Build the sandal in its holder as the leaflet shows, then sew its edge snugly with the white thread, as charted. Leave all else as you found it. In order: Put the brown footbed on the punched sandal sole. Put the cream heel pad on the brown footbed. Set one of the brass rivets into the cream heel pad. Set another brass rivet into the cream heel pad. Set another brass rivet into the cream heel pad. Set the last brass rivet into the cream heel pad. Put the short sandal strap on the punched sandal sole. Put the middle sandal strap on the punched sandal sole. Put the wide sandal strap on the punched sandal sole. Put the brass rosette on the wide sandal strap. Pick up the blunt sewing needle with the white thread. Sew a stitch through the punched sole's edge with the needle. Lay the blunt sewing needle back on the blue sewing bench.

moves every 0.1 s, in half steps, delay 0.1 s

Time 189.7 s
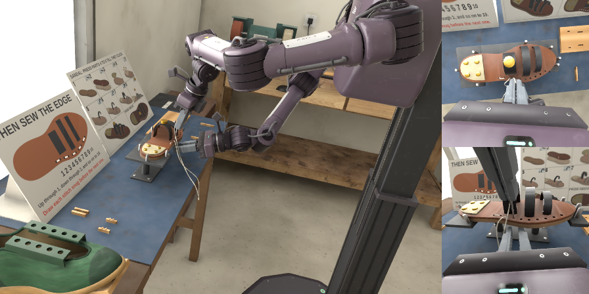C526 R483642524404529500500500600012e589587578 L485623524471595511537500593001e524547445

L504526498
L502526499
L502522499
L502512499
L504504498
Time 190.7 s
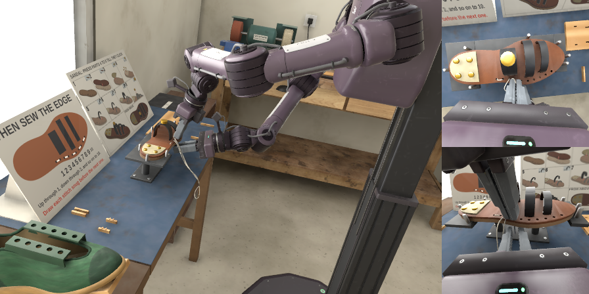C526 R483642524404529500500500600011e589587578 L485631523471595512537500593001e525550445

hold
hold
L502498499500500500510
L502498499500500500508
hold
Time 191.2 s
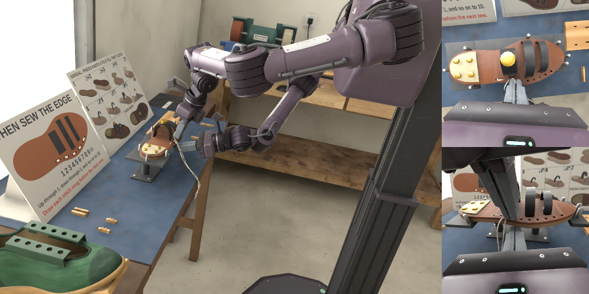C526 R483642524404529500500500600001e589587578 L485631524471595512537500593001e525550445

hold
hold
hold
R502500499 L504494500
R502514499 L513476499500498500500
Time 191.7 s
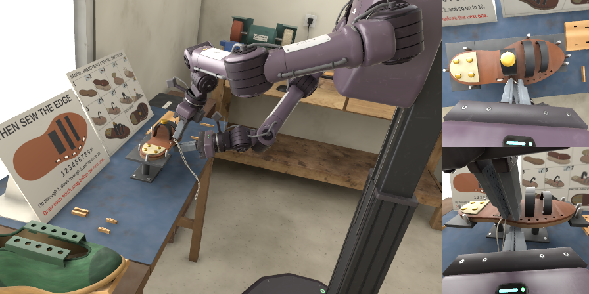C526 R483642524404529500501500600001e589587578 L485631523471595512537500593009e525550445

R502532499 L521458497502492499508
R504540500 L524458500506482493500
R504538498 L525470502508470490514
R503536501 L526480503510466489500e496490506
R506530499 L524484504510466489517e490474502
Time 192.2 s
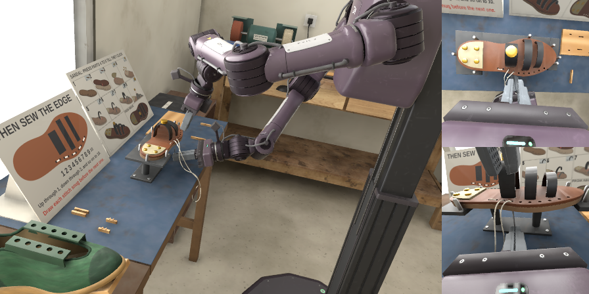C526 R483651524404529500500500600001e589589573 L490622523474596512521494598016e525549444

R530510497 L521488503510464489500e489470505
R549492497496500502500 L520496504509464487500e491474509
R543488498483500501500 L519500507509466487500e494482507
R525488497470500501500 L517502508510466489500e500498504
R514488498463500502500 L514506507510466489500
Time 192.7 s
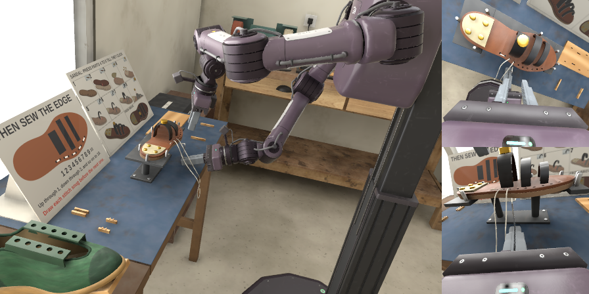C526 R491652523404529498501509600001e594590574 L495621525481597514486484598026e523542444

R514490496461502502500 L511508506510464489500
R512486497461502502500 L511510506510464489500
R515486493461500501500 L512510508510466489500
R514486496461502502500 L514512507510466489500
R514486498461502502500 L512510508510466489500
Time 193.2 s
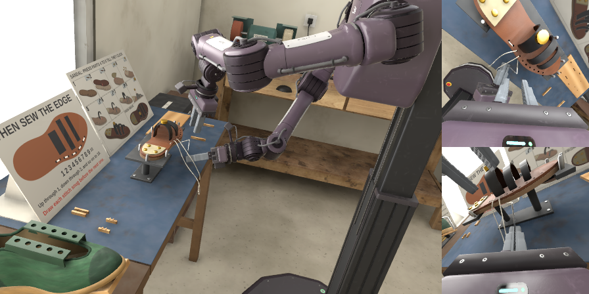C526 R494649522404525489501545589001e599590579 L498624527487598518453478585026e524547444

R514486498463500502500 L511510506510466489500
R514486496463500502500 L512508508510466489500
R514486496461502502500 L514510507510466489500
R512484497461502502500 L512510508510464489500
R514486498462502500500 L512510508510464489500
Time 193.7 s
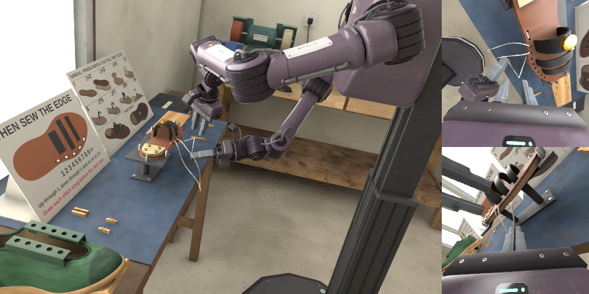C526 R497646521403518482501574567001e604591581 L501627529491597523425478563026e527552442

R514486498462500500500 L512510508510466489500
R514486498461500502500 L511510506508466490500
R513486499461502502500 L510510508508466490500
R513484499463502502500e509504496 L512510508510466489500
R514484496463502502500e509504496 L512510508510466489500
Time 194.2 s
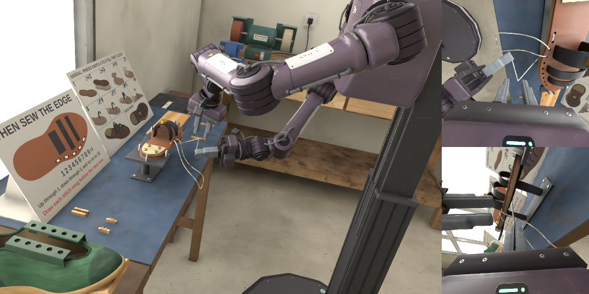C526 R501642521403510478501593536001e609591581 L504630532493595529407483532026e530558441

R514486498461502502500 L512510508510466489500
R513486499463502502500 L510510508511468490500
R508490498478500501500 L506518504506480495500
L501526502
L497528503
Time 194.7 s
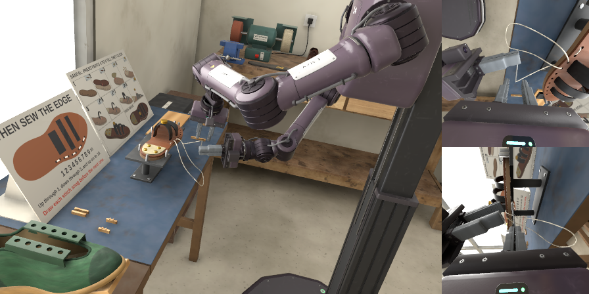C526 R503639520403502477500600508001e613592580 L506634533492594534401489506026e533564438

L499526503500500500500
L500514500
L502502499
hold
L502498499500500500474
